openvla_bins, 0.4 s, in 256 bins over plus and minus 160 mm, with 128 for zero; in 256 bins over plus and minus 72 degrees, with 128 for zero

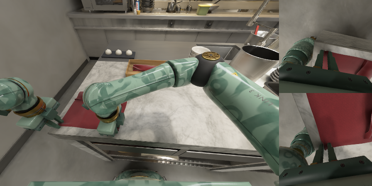R -100 149 405, -1 66 75, 11 -75 66, 15. L -356 134 419, 0 65 76, 10 -76 64, 14. Base. Head 0 49. Camera 417, 0 -66 -75

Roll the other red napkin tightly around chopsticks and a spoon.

128 126 130 127 128 128 19 128 126 130 127 128 128 19 128 128 128 128 128
